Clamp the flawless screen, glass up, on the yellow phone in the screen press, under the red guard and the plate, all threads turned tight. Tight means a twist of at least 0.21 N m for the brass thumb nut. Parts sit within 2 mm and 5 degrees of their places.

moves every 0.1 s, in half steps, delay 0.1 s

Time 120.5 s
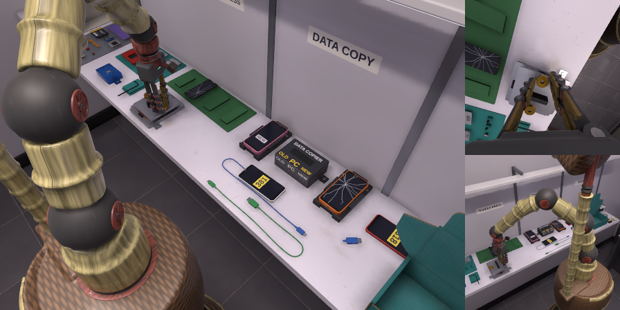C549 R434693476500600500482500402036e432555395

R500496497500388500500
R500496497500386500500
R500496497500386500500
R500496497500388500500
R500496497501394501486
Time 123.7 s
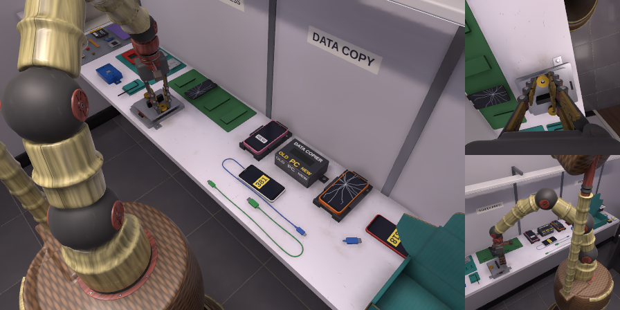C549 R434693476500600500403500475027e432555395

R499496496500624500500
R499496496500624500500
R499496496500624500500
R499496496500624500500
R499496496499622499500
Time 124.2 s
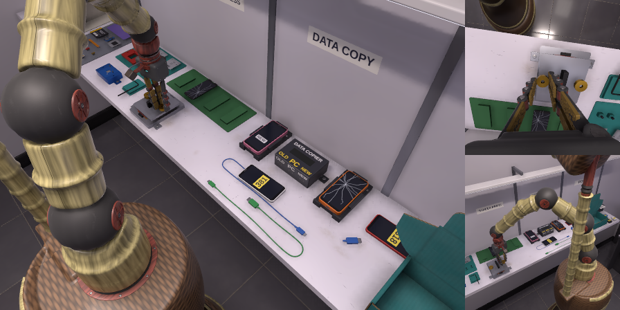C549 R434693476500600500435500576027e432555395

R500496497499622499500
R500496497500622500500
R500496497500622500500
R500496497499622499500
R500496497499624499500
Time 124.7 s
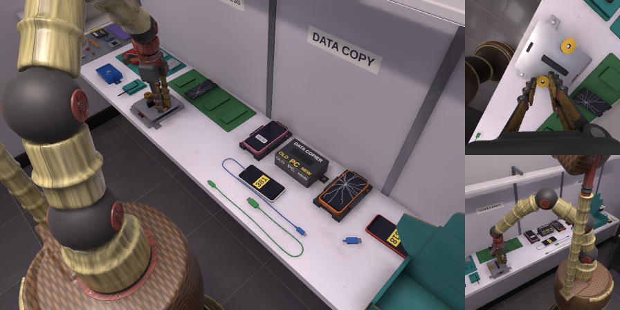C549 R434693476500600500540500592027e432555395

R500496497499624499500
R500496497500622500500
R500496497501614499510
R500496497499572499509
R501496496500528500500
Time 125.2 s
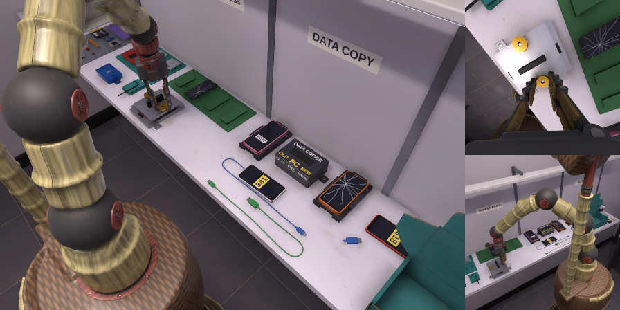C549 R434693476500600500598500518028e432555395

hold
hold
hold
hold
hold
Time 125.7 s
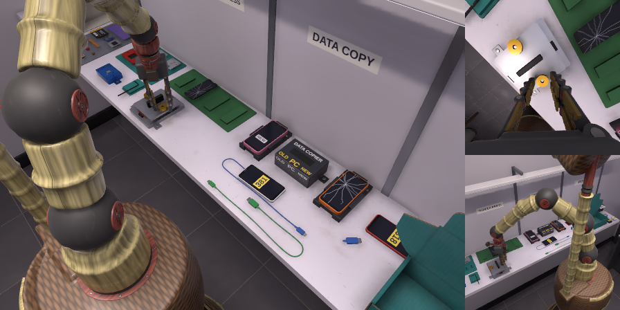C549 R434693476500600500599500516037e432555395

R500496497500450500500
R500496497500400500500
R500496497500380500500
R500498497500378500500
R500496497501378501500
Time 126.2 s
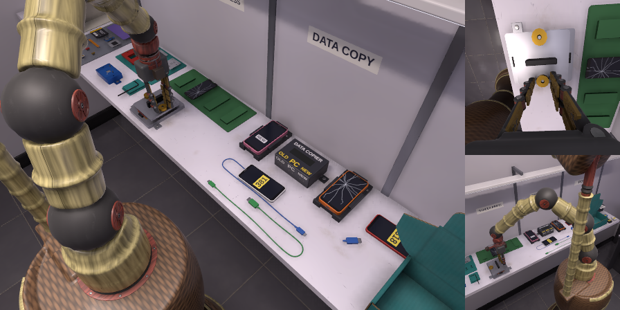C549 R434693476500600500558500582036e431555395

R500496497501378501500
R503496497500378500500
R503498497500378500500
R501496499499380501500
R499496499499380501500
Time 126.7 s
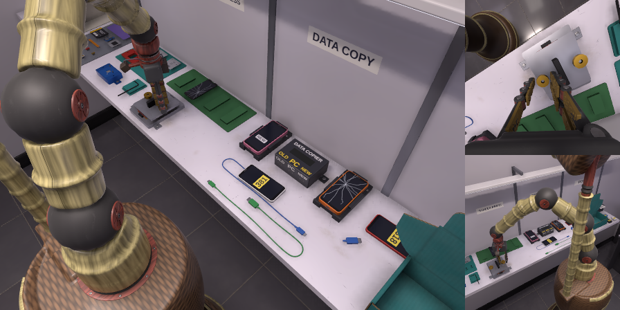C549 R434693476500600500452500588036e432555395

R499496499501378501500
R499496499501378501500
R500496497500378500500
R500496497500378500500
R499498496501378501500
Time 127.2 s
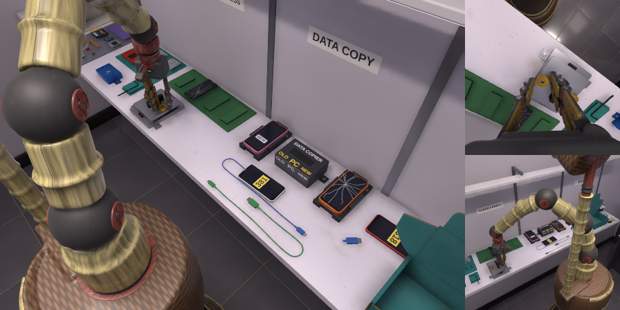C549 R434693476500600500400500496036e432555395

R497496497501378501500
R499496496500378500500
R499496496500378500500
R499498496500378500500
R500496497501378501500
